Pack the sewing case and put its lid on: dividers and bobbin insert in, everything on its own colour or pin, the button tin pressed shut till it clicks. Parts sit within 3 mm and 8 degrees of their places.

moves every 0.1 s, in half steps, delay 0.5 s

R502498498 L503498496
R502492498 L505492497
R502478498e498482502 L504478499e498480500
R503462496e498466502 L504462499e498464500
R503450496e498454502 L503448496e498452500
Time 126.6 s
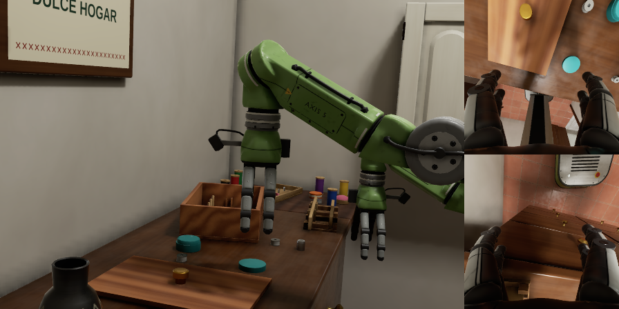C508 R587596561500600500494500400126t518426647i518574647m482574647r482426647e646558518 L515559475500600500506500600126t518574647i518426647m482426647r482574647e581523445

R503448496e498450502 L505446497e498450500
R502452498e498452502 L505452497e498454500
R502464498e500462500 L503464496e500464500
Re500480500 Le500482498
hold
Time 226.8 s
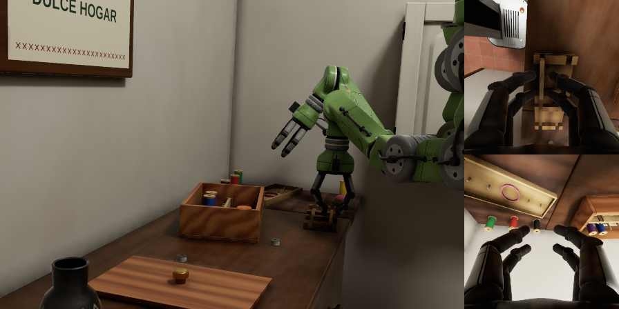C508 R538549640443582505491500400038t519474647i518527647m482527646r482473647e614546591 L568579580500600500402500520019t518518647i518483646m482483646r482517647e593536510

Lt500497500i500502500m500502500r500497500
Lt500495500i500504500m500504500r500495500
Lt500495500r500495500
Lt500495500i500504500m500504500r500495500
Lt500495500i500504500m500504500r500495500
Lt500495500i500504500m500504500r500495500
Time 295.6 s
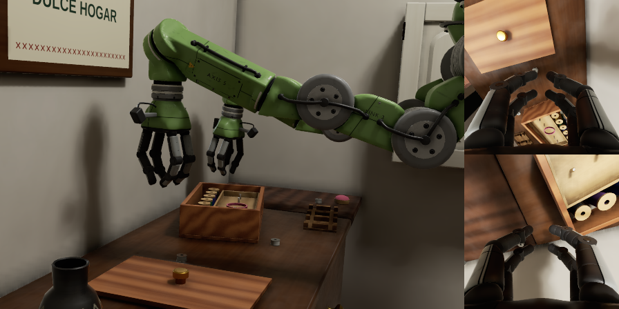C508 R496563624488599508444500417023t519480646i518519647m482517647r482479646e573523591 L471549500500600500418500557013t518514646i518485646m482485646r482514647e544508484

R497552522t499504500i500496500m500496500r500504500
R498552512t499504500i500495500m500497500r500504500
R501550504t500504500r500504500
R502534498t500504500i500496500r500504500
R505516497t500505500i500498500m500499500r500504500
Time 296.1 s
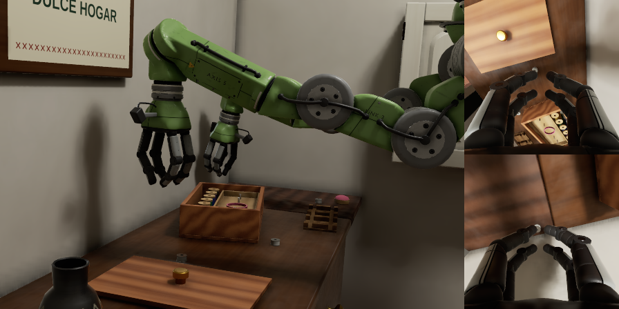C508 R492568643482598512445500416010t519485646i518512646m482510646r482484646e571520600 L471549501500600500418500557013t518514646i518485646m482485646r482514647e544508484

Rr500505500
Rr500505500
Rt500504498i500493497m500494497r500504498
Rt500505498i500492497m500493497r500506497
hold
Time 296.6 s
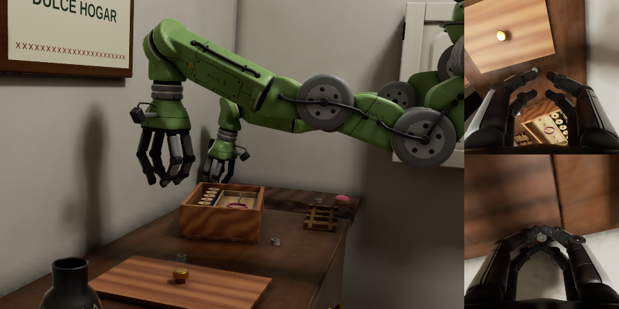C508 R491582648482598512445500417000t518492647i518506647m482505647r482490646e571519602 L471549501500600500418500557013t518514646i518485646m482485646r482514647e544508484

R505498497
Rr500505498
Rt500504498i500493497
hold
Ri500494497
R505498497
R507506495t500504498m500495497r500504498
R507516495t500503498
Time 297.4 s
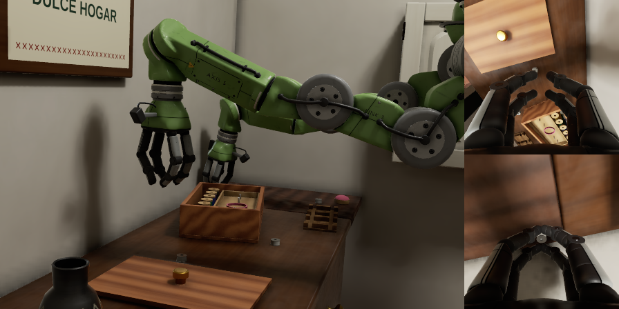C508 R491582648481597513445500417000t518494647i518506647m482505647r482492647e571520602 L471549500500600500418500557013t518514646i518485646m482485646r482514647e544508484

R507520495
R507516495m500495498
R512508490
R519502481
R524502477498500498500t500503498i500496497m500496498r500503498
R522504477i500496498r500503499
R514500486t500502499m500497499r500503499
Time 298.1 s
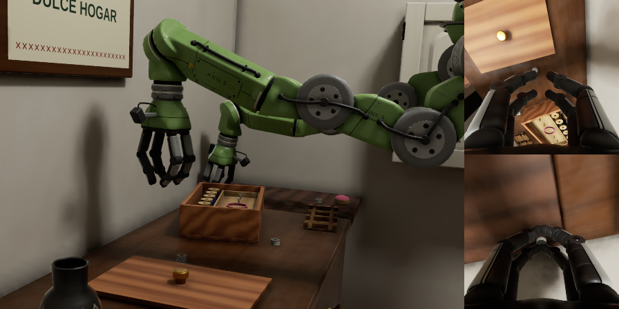C508 R491585648481597513445500417000t518493647i518506647m482505646r482492646e571521601 L471549500500600500418500557013t518514646i518485646m482485646r482514647e544508484

R507496493i500497499m500497499r500503499
R500480500
R495466503502498502500t500502499m500497499
R493464505508498513500t500497500i500502500m500503500r500498500
R493472505515496522500t500488500i500512500m500512500r500490500
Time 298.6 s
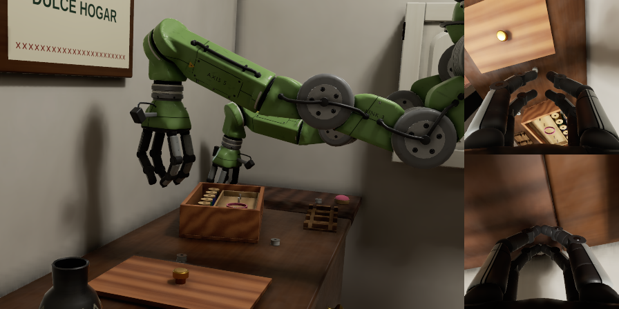C508 R495587643482598512445500417000t518493646i518506646m482505646r482492646e574528599 L471549500500600500418500557013t518514646i518485646m482485646r482514647e544508484

R491476507518496529500t500483500i500518500m500518500r500485500
R487472508520496531500i500516500m500516500r500486500
R489478508518496531500t500493500r500492500
R491486507516496527500
R493500507511496518500i500501500
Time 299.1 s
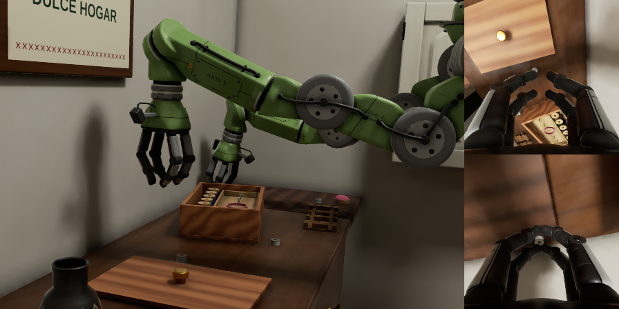C508 R493581644476596515446500416000t518491646i518507646m482506646r482491646e575529598 L471550501500600500418500557013t518514646i518485646m482485646r482514647e544508484

R493510505506498511500t500501500
R495510503
R500504500i500499500m500499500
Rt500501500
hold
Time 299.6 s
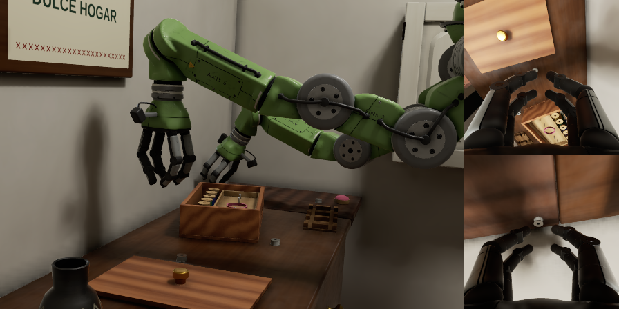C508 R490576647453584528449500414032t518476646i518524646m482523646r482477646e584541593 L471549500500600500418500557013t518514646i518485646m482485646r482514647e544508484

R502494498
R502486500502502500500
R502476502504504503500t500502500i500498500m500498500r500502500
R502480502507510509500t500504500i500495500m500496500r500504500
R502490502512516516500t500504500m500496500
